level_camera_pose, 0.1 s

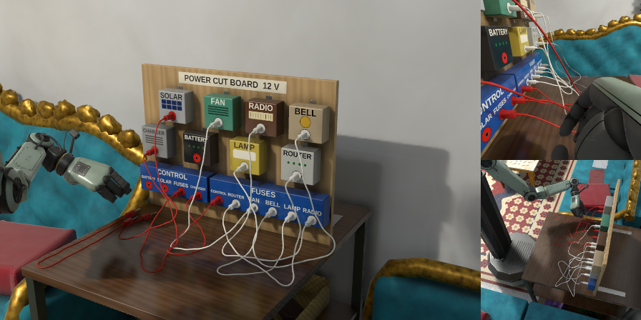R -333 589 1528, 55 75 37, 70 -18 -69, 5, tips 22 39 129, 24 74 131, 8 52 89, -13 48 80. Base. Camera 694, 0 31 95, 100 1 0
R417647632555575537570482431005t500500500i500500500m500500500r500500500 B500500500

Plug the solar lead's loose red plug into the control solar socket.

R418653634543583536574490433005i500499500
